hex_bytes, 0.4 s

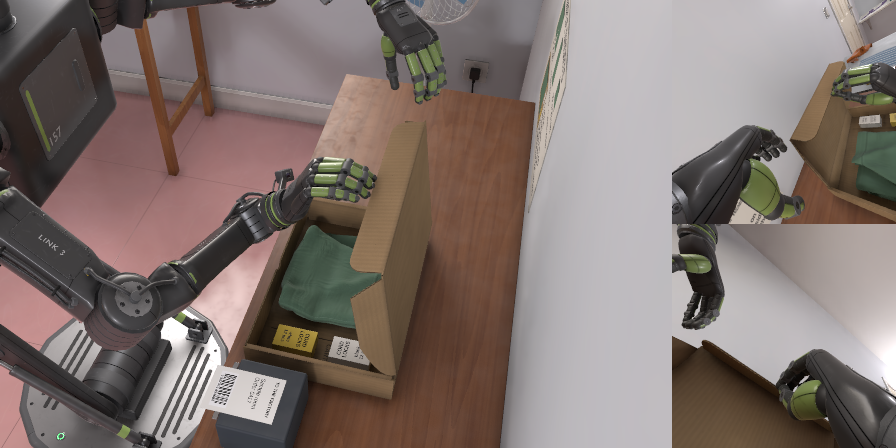R 50 764 785, 97 -3 -24, -3 -100 1, 0, tips 16 55 117, 21 61 124, 4 63 125, -12 58 122, -27 61 109. L 124 726 988, 15 96 -25, -49 29 83, 66, tips 15 -6 124, 21 -87 125, 3 -87 125, -12 -88 122, -28 -90 109. Base. Camera 1041, 0 73 68, 100 0 0

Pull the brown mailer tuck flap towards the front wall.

800800800800800800FA47DB6E688980C8A38467FE84B822800800800800800800800800800800800800521800800800800800800800800800800800800800800800800800800
